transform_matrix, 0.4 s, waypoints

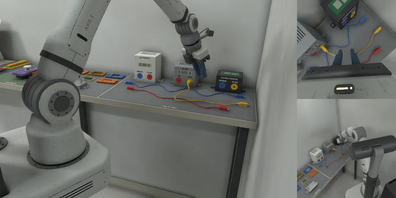R 682 -17 104, 41 -9 -91, -23 -97 0, 26. Base. Camera -165 -600 399, 63 67 -38, 73 -68 1
matrix: 0.884 -0.231 0.407 0.682 -0.210 -0.973 -0.095 -0.017 0.418 -0.002 -0.908 0.104; gripper: 0.026
base: 0.000 0.000 0.000

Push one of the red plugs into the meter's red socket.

matrix: 0.701 -0.634 0.326 0.657 -0.575 -0.774 -0.267 -0.097 0.422 0.000 -0.907 0.089
